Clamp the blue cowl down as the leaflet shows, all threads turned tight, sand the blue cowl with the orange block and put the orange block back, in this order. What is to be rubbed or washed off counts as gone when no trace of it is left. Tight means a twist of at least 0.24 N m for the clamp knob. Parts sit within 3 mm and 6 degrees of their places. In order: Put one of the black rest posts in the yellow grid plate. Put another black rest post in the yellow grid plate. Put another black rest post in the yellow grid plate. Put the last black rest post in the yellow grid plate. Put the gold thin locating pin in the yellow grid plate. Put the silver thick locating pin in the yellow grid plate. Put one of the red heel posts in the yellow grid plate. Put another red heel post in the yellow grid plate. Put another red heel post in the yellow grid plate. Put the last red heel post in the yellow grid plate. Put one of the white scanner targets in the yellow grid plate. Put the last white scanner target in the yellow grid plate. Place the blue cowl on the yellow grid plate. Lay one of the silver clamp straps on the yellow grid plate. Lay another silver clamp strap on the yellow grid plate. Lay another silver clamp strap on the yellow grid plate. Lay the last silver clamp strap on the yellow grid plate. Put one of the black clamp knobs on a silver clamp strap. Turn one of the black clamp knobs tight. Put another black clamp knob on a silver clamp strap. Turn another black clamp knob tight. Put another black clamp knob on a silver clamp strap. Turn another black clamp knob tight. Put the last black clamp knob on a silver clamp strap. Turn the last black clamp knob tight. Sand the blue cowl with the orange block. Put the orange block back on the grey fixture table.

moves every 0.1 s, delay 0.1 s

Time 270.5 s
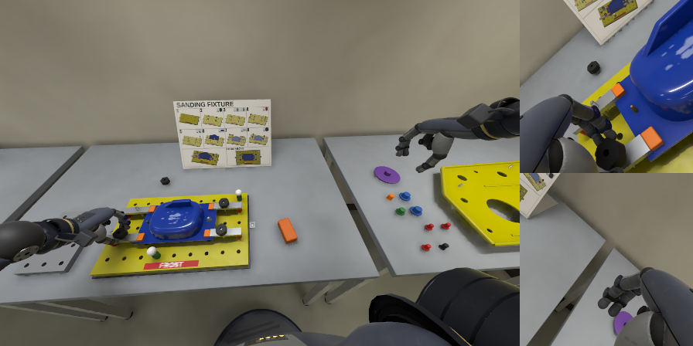C546 R597574330500600500486500599044t515517624i524577625m506576625r490540566l479539560e635570250 L396627307502600501497501400029t515475624i524431625m506430625r490457556l478458551e363558211 E486546

L499503500
L500504500
L500504500
L499503500
L499504500t501488497
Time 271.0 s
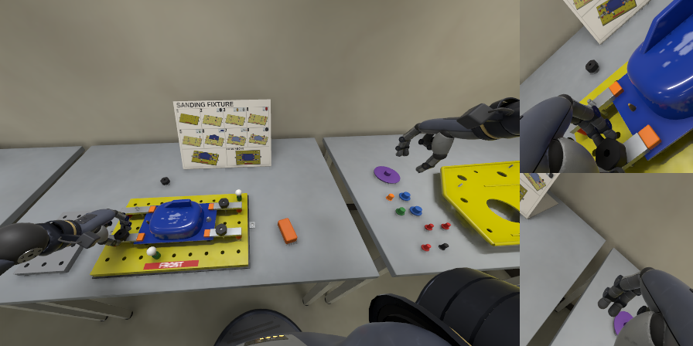C546 R597574330500600500486500599044t515517624i524577625m506576625r490540566l479539560e635570250 L396628307502600501497501400029t515475624i524431625m506431625r490457556l478458551e363559211 E486546

L499504500501500500500t501486496i499506498m500504499
L499504500t501485496i499507498
hold
L499504500
L500504499500500500500
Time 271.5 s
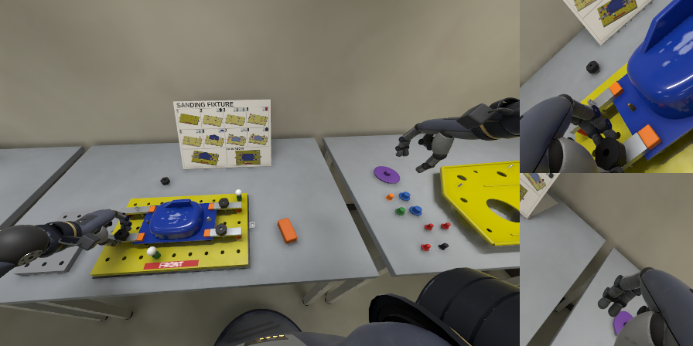C546 R597574330500600500486500599044t515517624i524577625m506576625r490540566l479539560e635570250 L396629307502600503497503400028t515475624i524431625m506431625r490457556l478458551e363559211 E486546

hold
L499500501
hold
hold
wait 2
L499500501
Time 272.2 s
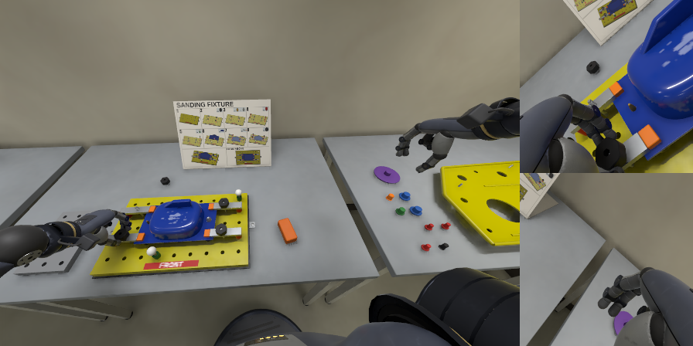C546 R597574330500600500486500599044t515517624i524577625m506576625r490540566l479539560e635570250 L396628307502600503497503400030t515476624i524431625m506431625r490457556l478458551e363559211 E486546

L499499501t500489498i499505499
Lt500496500i500502500m500501500
Lt500501500i500499500m500499500
Lt500502500i500498500m500498500
Lt500503500i500496500m500496500
L500500500
hold
Lt500501500r500501501l500501501
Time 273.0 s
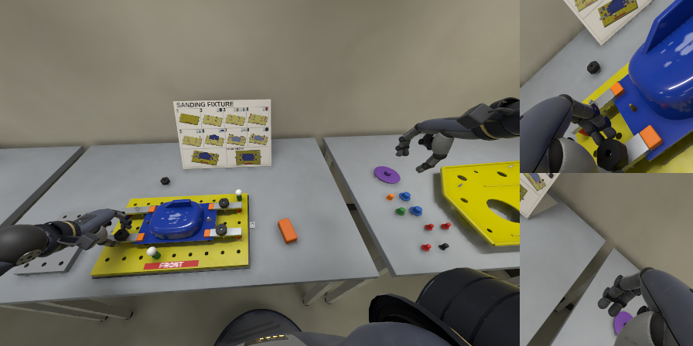C546 R597574330500600500486500599044t515517624i524577625m506576625r490540566l479539560e635570249 L396628307502600503497503400037t515479624i524427625m506427625r490458556l478459551e363559211 E486546

Lt500502500m500499500r500501502l501503503
Li500499500r500502506l500501504
Lr500501504l501502504
L500499499498500501500r500503504l500501505
L502498497497500501500r500502503
L509499495498500501500r500501503l500500503
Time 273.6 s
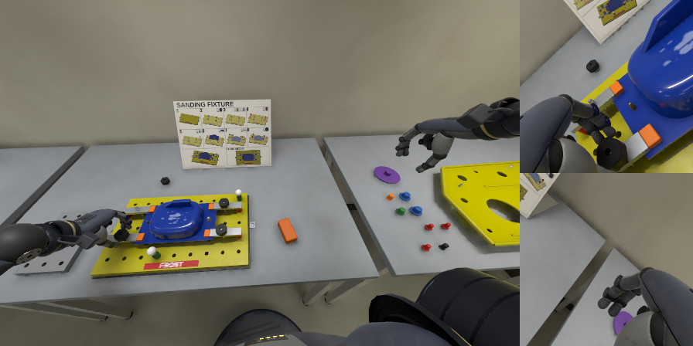C546 R597574330500600500486500599044t515517624i524577625m506576625r490540566l479539560e635570249 L397628306501600500498500400040t515480624i524426625m506426625r490461563l478461558e363559211 E486546

L515500491r500500502l501500502
L516500489m500501500
L512500488m500504500r500499502
L507500486m500507499
L501501486m500508499
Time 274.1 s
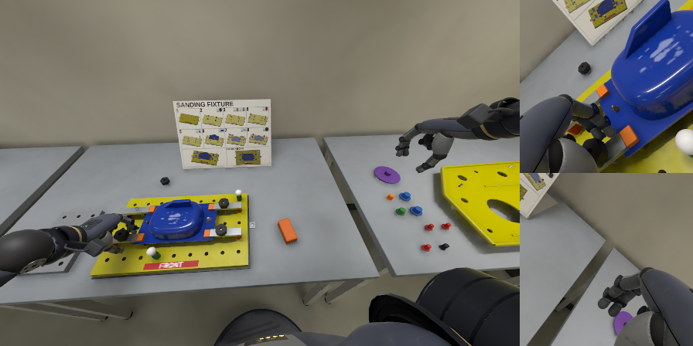C546 R597574330500600500486500599044t515517624i524577625m506576625r490540566l479539560e635570249 L403627301500600500497500400043t515480624i524426625m507419627r490460565l479461559e363558209 E486546

L493501486m500510498
L487501487m499511498
L480501491m498511497
L473501495m497510497
L469502499m496505498
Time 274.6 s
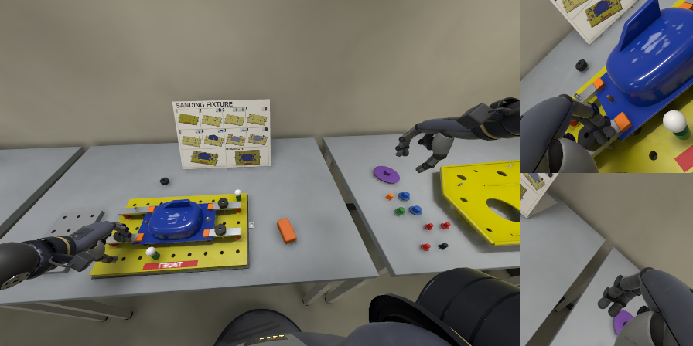C546 R597574330499600500486500599044t515517624i524577625m506576625r490540566l479539560e634570250 L397627297500600501496501400035t515481624i524426625m508435622r490460566l479461559e363554203 E486546

L471505504m498496502
L476505510i499495501m498494503
L483504515i499489502m499494502
L492503517i500487502m500495501
R501501501 L500501518i501486502m501496501
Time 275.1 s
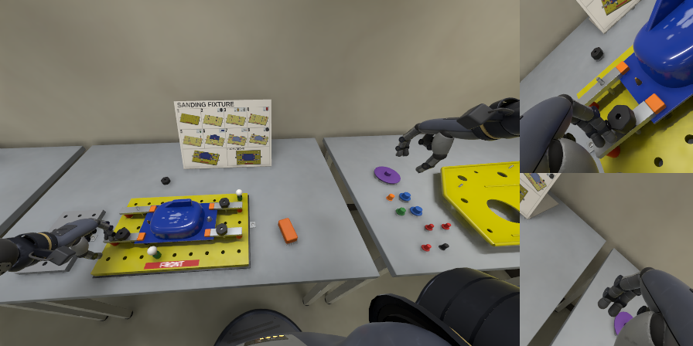C546 R597574330500600500486500599044t515517624i524577625m506576625r490540566l479539560e635570250 L389628302500600500497500400039t515481624i523426626m506427625r490460566l479461559e364554204 E486546

L507500515i501490501
L511499509
L515499504i500503500
L519500501i500506499
L520500499
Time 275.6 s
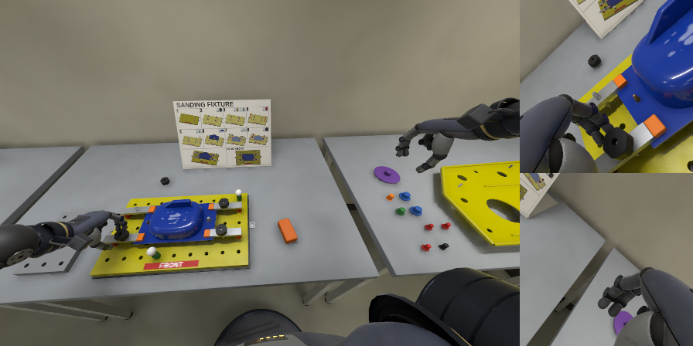C546 R597574330500600500486500599044t515517624i524577625m506576625r490540566l479539560e635570249 L395628305500600500497500400042t515481624i523422626m506425626r490460566l479461559e363558210 E486546

L519500496i500505499
L517500492
L514500488i500501500m501505499
R500499499 L507501486m500507498
L500501486m500508498
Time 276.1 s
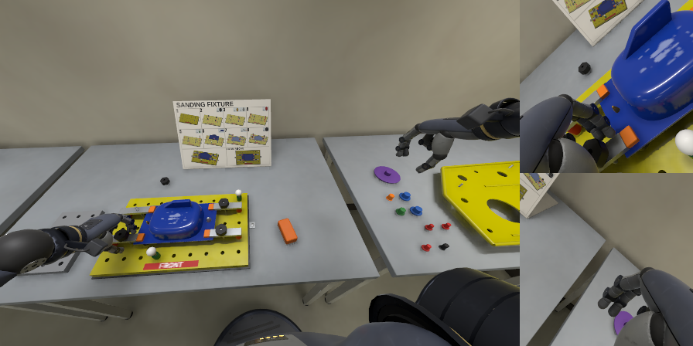C546 R597574330500600500486500599044t515517624i524577625m506576625r490540566l479539560e635570249 L403628301500600500497500400043t515481624i523426625m507420626r490460566l479461559e363558209 E486546

L493501486m499509498
L487501487m499510498
L480501490
L473501494m497510497
L467501499m495508498
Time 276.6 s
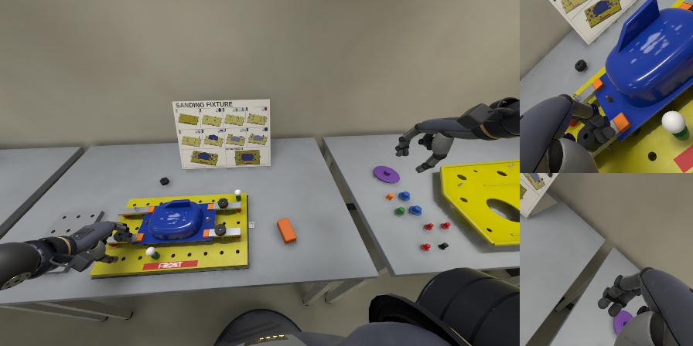C546 R596574330499600500486500599044t515517624i524577625m506576625r490540566l479539560e634570250 L397627297500600500495500400035t515481624i524427625m509434622r490460566l479461559e362554204 E486546

L463502504
L474505510i500496501m497497502
L482504515i500490502m499495502
L492502517i501488502m500493502
R503501501 L500501517i501487502m501494501
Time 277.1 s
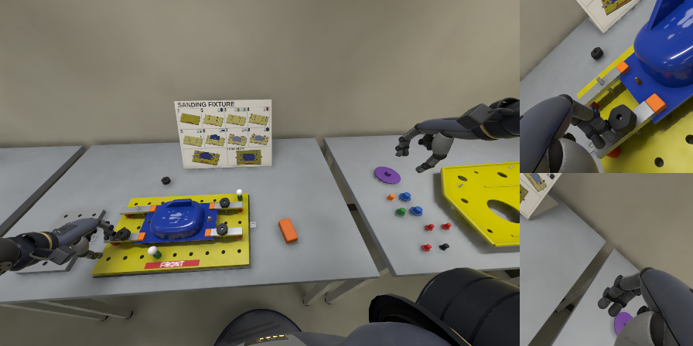C546 R597574330500600500486500599044t515517624i524577625m506576625r490540566l479539560e636570250 L389628301500600500497500400037t515481624i523428625m505429625r490460566l479461559e364555204 E486546

L507500514
L511499509i501495500m501499500
L515499504i500503499
R499500500 L519500500i500505499
L520500498
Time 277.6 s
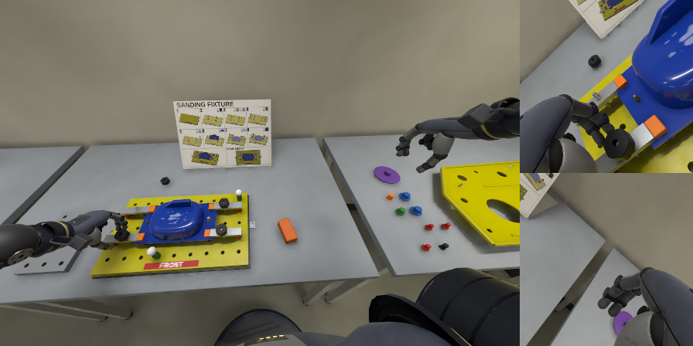C546 R597574330500600500486500599044t515517624i524577625m506576625r490540566l479539560e635570249 L395628305500600500498500400042t515481624i524422625m506425625r490460566l479461559e363558210 E486546

L518500496i500504500
L512501496i500503500
Li500501500m500505499
Lm500506499
Lm500507499
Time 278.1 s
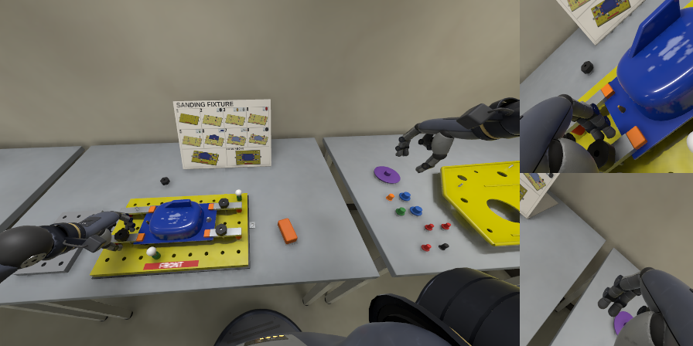C546 R597574330500600500486500599044t515517624i524577625m506576625r490540566l479539560e635570249 L400628305500600500498500400042t515481624i524426625m506421626r490460566l479461559e363559211 E486546

L501501498m500508499
L505500494m500508498
L508500489m500509498
L506501486
L501501485m500510498
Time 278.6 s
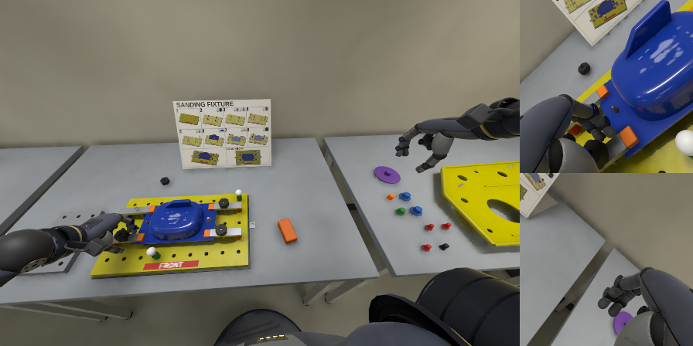C546 R597574330500600500486500599044t515517624i524577625m506576625r490540566l479539560e635570249 L403628301500600500497500400041t515481624i524426625m507423626r490460566l479461559e363559209 E486546

L493501486m499510498
L487501488
L480501491m498507498
L474500495
L469502499m497499500
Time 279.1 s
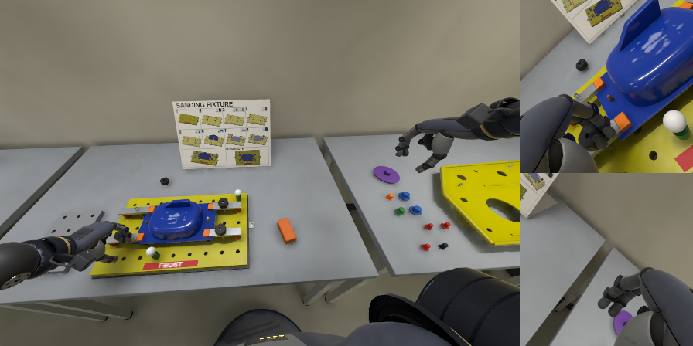C546 R597574330500600500486500599044t515517624i524577625m506576625r490540566l479539560e634570250 L397627297500600500496500400035t515481624i524426625m507436622r490460566l479461559e363554203 E486546

L474504503m498494502
L476503509i499494501m499493502
L483502514i500489502m500494502
L491502516i500487502m501495501
R501500501 L498502517i501486502
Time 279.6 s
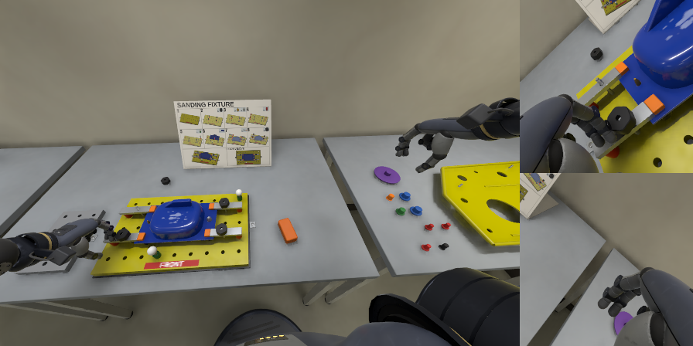C546 R597574330500600500486500599044t515517624i524577625m506576625r490540566l479539560e636570250 L389628301500600500497500400037t515481624i522430625m505427625r490460566l479461559e364554204 E486546

L506501516i501488501
L511499511i501495500
R500500500 L515499505i500503500
L519500500i500506500
L520500498
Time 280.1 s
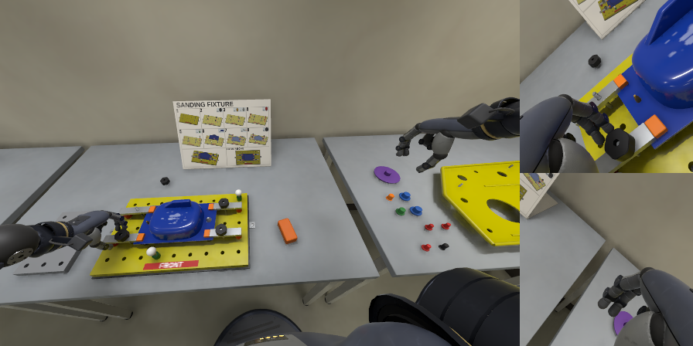C546 R597574330500600500486500599044t515517624i524577625m506576625r490540566l479539560e635570249 L395628305500600500497500400042t515481624i524422626m506426625r490460566l479461559e363559210 E486546

L519500496i500505499
L518500492
L515500489i500501500m501505500
L509500486m501507499
L503501484m500508499
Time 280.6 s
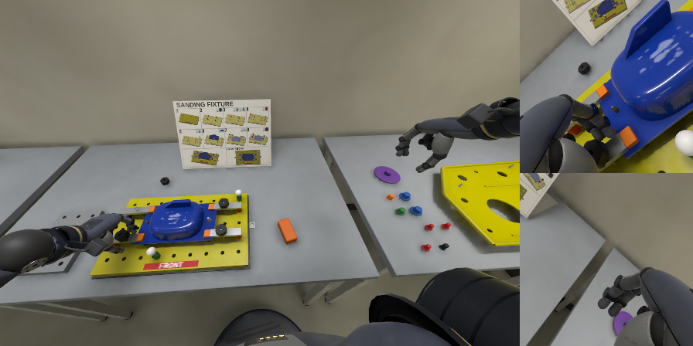C546 R597574330500600500486500599044t515517624i524577625m506576625r490540566l479539560e635570249 L403628301500600500497500400042t515481624i524426626m507422626r490460566l479461559e363559209 E486546

L495501484m500507499
L489501485m499508499
L481501488m499506499
L475501492m498503499
L472501498
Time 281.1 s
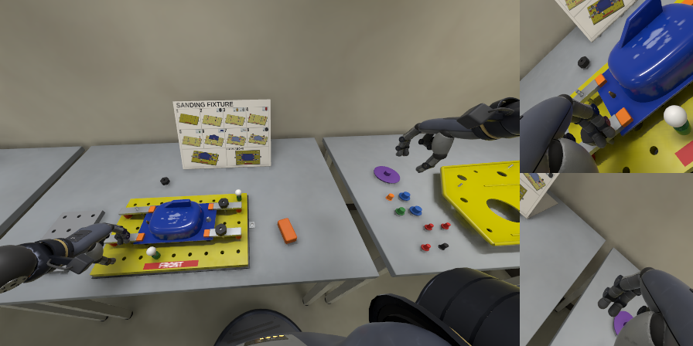C546 R597574330500600500486500599044t515517624i524577625m506576625r490540566l479539560e635570250 L397627295500600500497500400037t515481624i524426626m507432624r490460566l479461559e364553202 E486546

L474502504m499496501
L478502512i500497500m499495501
L484501517m500496501
L492500518i501492501
L499501518i501492501m501498500
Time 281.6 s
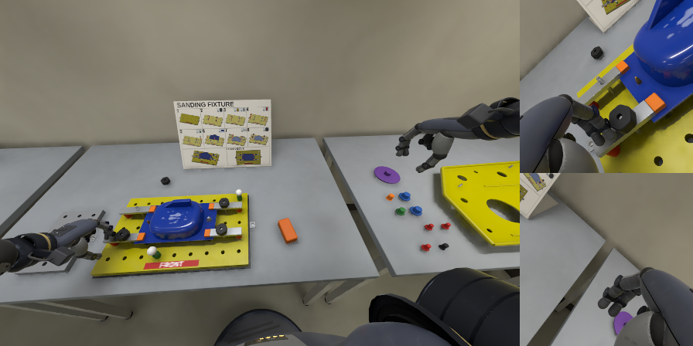C546 R597574330500600500486500599044t515517624i524577625m506576625r490540566l479539560e636570249 L388628301500600500497500400039t515481624i523426625m506427625r490460566l479461559e364554204 E486546

L507500515i501494500
L512499510
R500500499 L516499505i500501500
L518500502i500503500
L513502504i500504500e498502509
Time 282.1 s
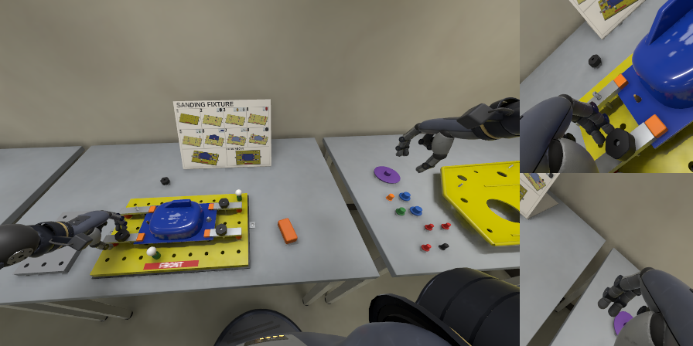C546 R597574330500600500486500599044t515517624i524577625m506576625r490540566l479539560e635570249 L396628306500600500498500400042t515481624i524423626m507425625r490460566l479461559e363559210 E486546

L505504507i500504500
L501503506
hold
hold
hold
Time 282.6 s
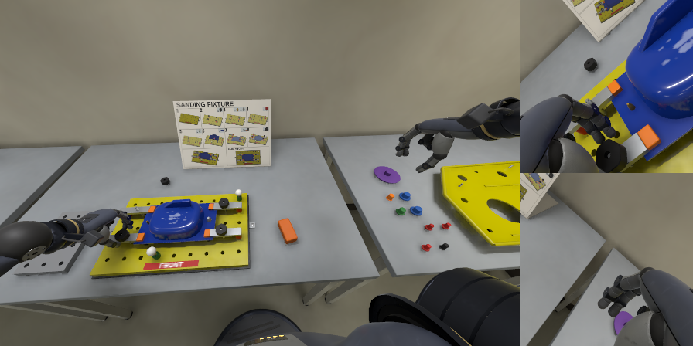C546 R597574330500600500486500599044t515517624i524577625m506576625r490540566l479539560e635570249 L396629308500600500497500400040t515481624i524426626m507425625r490460566l479461559e363560213 E486546

L500499500
L500498500i500499500
hold
hold
L500500499
hold
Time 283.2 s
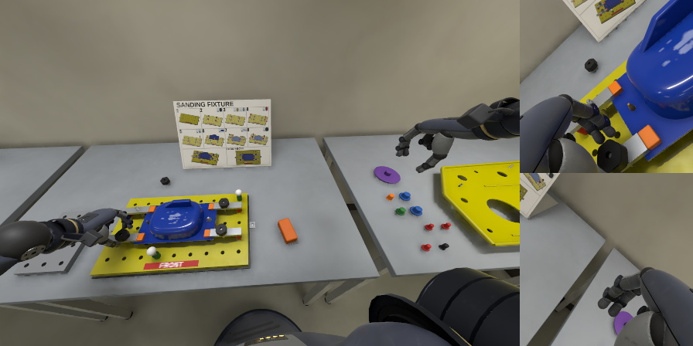C546 R597574330500600500486500599044t515517624i524577625m506576625r490540566l479539560e635570249 L396628307500600500497500400041t515481624i524425626m507425625r490460566l479461559e363560212 E486546

L500500500500499500500i500501500
L500500500500491500500t500495499i500503499m500502499
L500500500500484500500t500499500i500502500m500502500
L501500500500489500500t500495500i500502500
L500499500500496500500t500492499i499504500m500503500r500500497l500499498
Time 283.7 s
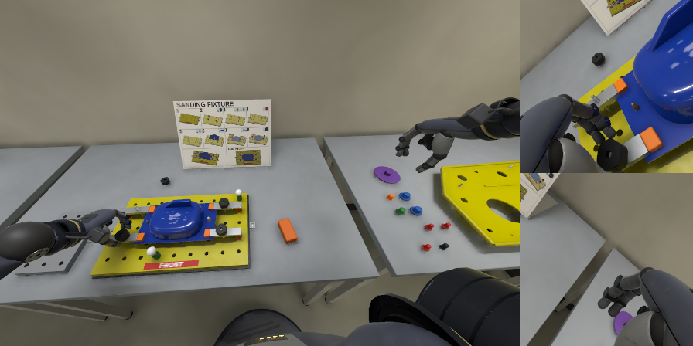C546 R597574330500600500486500599044t515517624i524577625m506576625r490540566l479539560e635570249 L396629307500600500512500401036t515479624i524427625m507427625r490460566l479461559e363560213 E486546

L500499500t500501500i500499500m500500501r500500501l500500501
Lt500501500i500504500m500503500r500500501l500500501
L500500501i500510500m500511500
Lt500493499i500503499m500503499
Lt502479495i499507498m499507497r500500497l500500498
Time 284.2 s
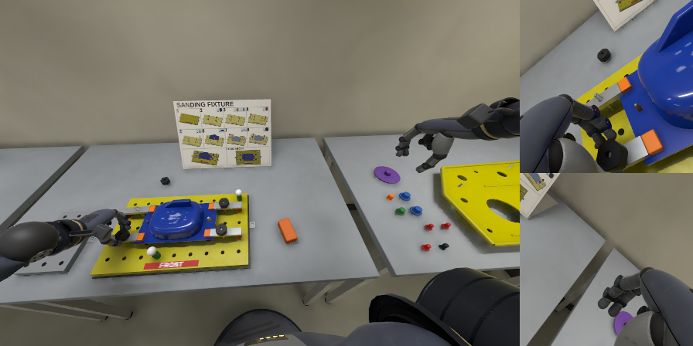C546 R597574330500600500486500599044t515517624i524577625m506576625r490540566l479539560e635570249 L396628308500600500514500401031t515479624i524433626m507432626r490460566l479461560e363561214 E486546

Lt503466489i498511496m499510495l501500497
Lt503466488i498514496m499513495r500500497
Lt502470490r500500497l501499497
Lt501477493i499512497m500511496r500500497
Lt502474491i498513496m500512495r500500497l500500498
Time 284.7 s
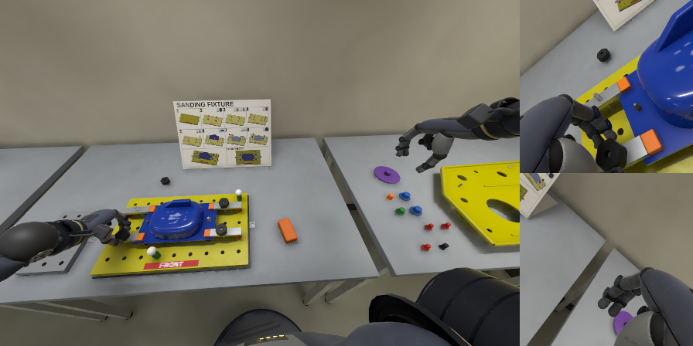C546 R597574330500600500486500599044t515517624i524577625m506576625r490540566l479539560e635570250 L396629307500600500514500401028t515475624i524432625m506432625r490460562l479461556e363561214 E486546

Lt502470489i498515496m500513495r500500497l500500498
Lt502473491i498513496m500512496l500500498
L499500501501502500500t502468489i498515496m500514495r500499497l500499498
L500500501500510500500t503467487i498516495m499515494l500499498
L500500500500518500500t502467487
L500500500500522500500t502470489i498514495m499513495r499499499l500499498
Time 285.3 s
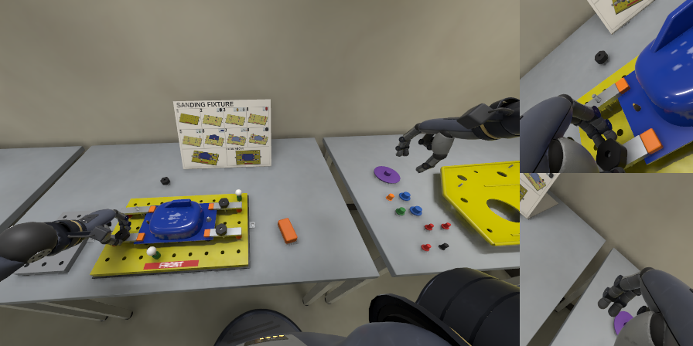C546 R597574330500600500486500599044t515517624i524577625m506576625r490540566l479539560e635570250 L396629307500600500503500400028t516475624i524432625m506432625r490459557l479460552e363560212 E486546

L500500500500523500500t501475492i499512496m500511496r499499499
L499500501500523500500t501472490i498514496m501512495l500499499
L500500501500523500500t501469489i498516496m500514495r500499499
L500500501501523500500t501467487i498517495m500514494r500498499
L500500501501522499500
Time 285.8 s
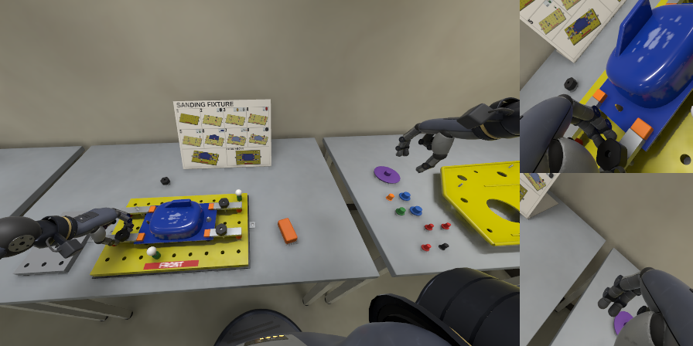C546 R597574330500600500486500599044t515517624i524577625m506576625r490540566l479539560e635570250 L396629307500600500457500410028t517475624i523432625m506432625r490458556l478458551e363560213 E486546

L500500501500517499500
L501500501500512500500t500467488
L501500501500509500500
L501500501500508500500
L501500500500508500500
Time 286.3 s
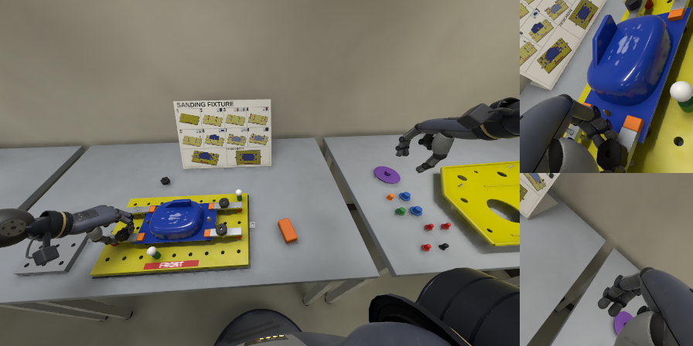C546 R597574330500600500486500599044t515517624i524577625m506576625r490540566l479539560e635570250 L396629307500600500438500421028t517475624i524432625m506432624r490457556l478458551e363561215 E486546

L501500500500508500500t498467487m500514495
L501500500500508500500
L501500500500508500500
L501500500500508500500
L501500500500508500500
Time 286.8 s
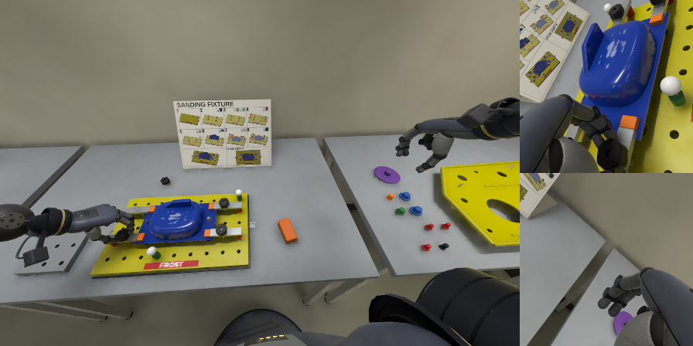C546 R597574330500600500486500599044t515517624i524577625m506576625r490540566l479539560e635570249 L396629307500600500429500430028t517475624i524432625m506432625r490457556l478458551e363562217 E486546

L501500500500508500500
L501500500500509500500
L501500500500509500500
L501500500500508500500t497467487m500513495
L501500500500508500500
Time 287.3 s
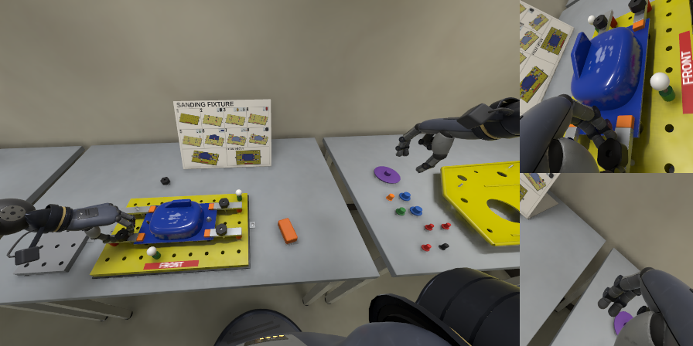C546 R597574330500600500486500599044t515517624i524577625m506576625r490540566l479539560e635570249 L396629307500600500418500442027t517475624i524432625m506433625r490457556l478458551e363563220 E486546

L501500500500508500500
L501500500500508500500
L501500500500509500500
L501500500499515500500
L501500500499521500500t496467487
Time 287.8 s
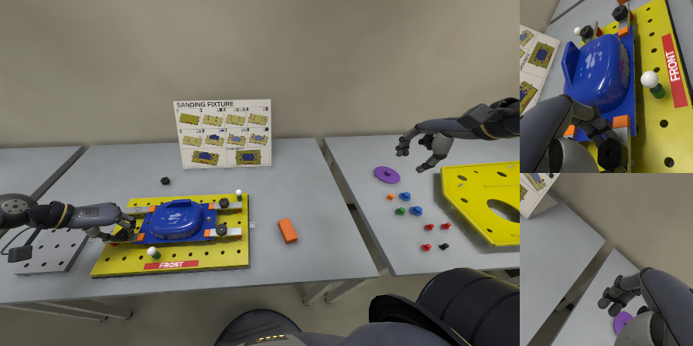C546 R597574330500600500486500599044t515517624i524577625m506576625r490540566l479539560e635570249 L396629307500600500411500455027t517475624i524432625m506433625r490457556l478458551e364565224 E486546

L501500500500523500500
L501500499500523500500e503504520
L501500499500518500500
L501500499500512500500
L501500498500509500500t494467487m500511496
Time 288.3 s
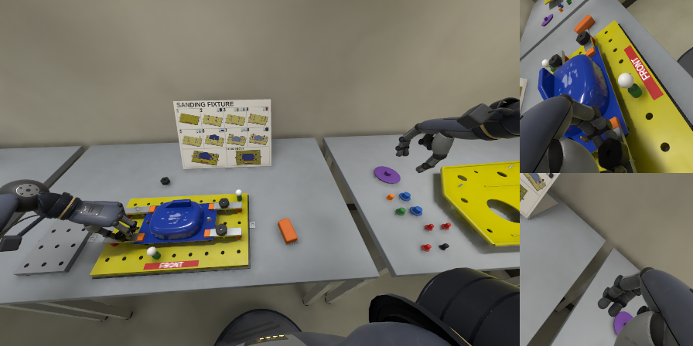C546 R597574330500600500486500599044t515517624i524577625m506576625r490540566l479539560e635570249 L396629308500600500400500490027t518474624i524432625m506434625r490457556l478458551e365568232 E486546

L501500498499509500500
L501500499499509500500
L500500500500499500500
hold
L501499499
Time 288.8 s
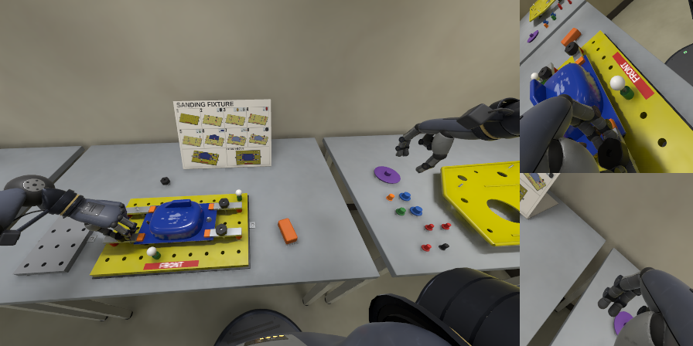C546 R597574330500600500486500599044t515517624i524577625m506576625r490540566l479539560e635570249 L396629308501600500400501495026t516474624i524432625m505434625r490457556l478458551e365568233 E486546

Lt494468487m501512495
hold
hold
L501500499500505500500
L500500500500509500500
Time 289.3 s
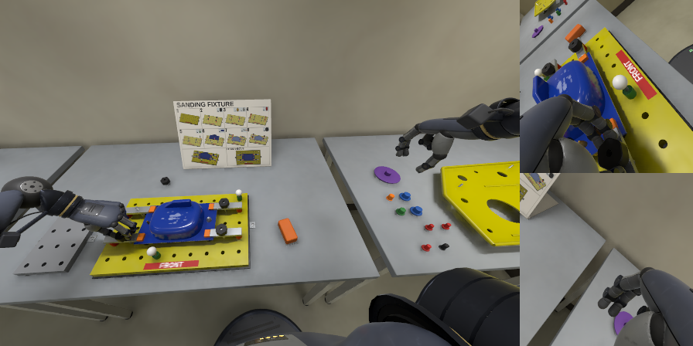C546 R597574330500600500486500599044t515517624i524577625m506576625r490540566l479539560e635570249 L396629308501600500400501495027t516474624i524432625m505434625r490457556l478458551e365569234 E486546

L500499500500512500500
L501499499500511500500
L501500499500507500500t492468487m501511495
hold
hold
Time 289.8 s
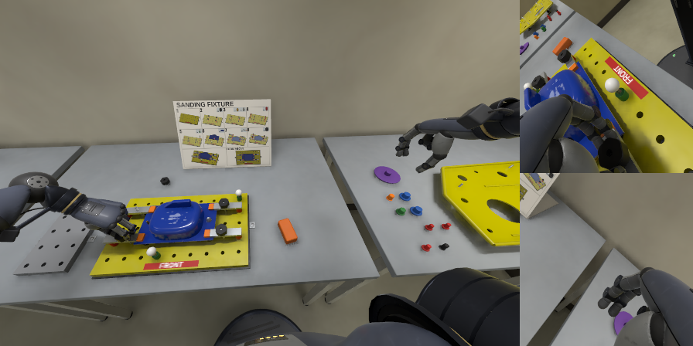C546 R597574330500600500486500599044t515517624i524577625m506576625r490540566l479539560e635570249 L396629308501600500400501509027t516474624i524432625m506434625r490457556l478458551e366570237 E486546

hold
L500499499500500500500t497476492i498513496m500508497
L500499499500498500500t497491498i499505499m500503499
L501499499500497501500t500501500i500499500m500499500
L501499499500497501500t500502500i500498500m500498500
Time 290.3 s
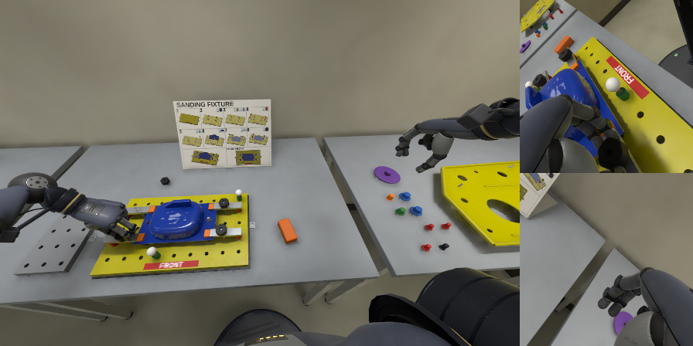C546 R597574330500600500486500599044t515517624i524577625m506576625r490540566l479539560e635570249 L396629308500600500400500505030t517477625i524430625m505433625r490457556l478458551e366569236 E486546

L500499499500496500500t500503500i500497500m500497500
L500497500500496500500t500500499i500499500m500499500
L500487501500496500500t500505500i500495500m500494500r500501501l500501501
L500479506500494500500t499507500i500494500m501492500r500501502
L500482521500488500500t499506500r500502506l501502505
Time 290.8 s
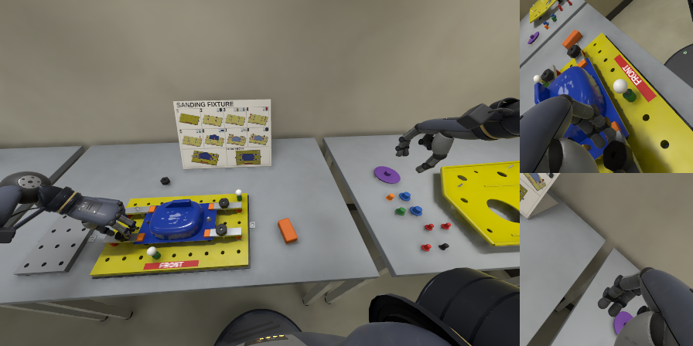C546 R597574330500600500486500599044t515517624i524577625m506576625r490540566l479539560e635570250 L396622310500600500400500494043t516483624i524424625m506425625r490458557l478459552e365568234 E486546

L501490537500481500500t499503500r500501504l501501504
L501498547500477500500r500502507l501502504e506501524
L501504550500476500500r500501505l500501505
L501508550501476500500
L501510549501476501500r500500502
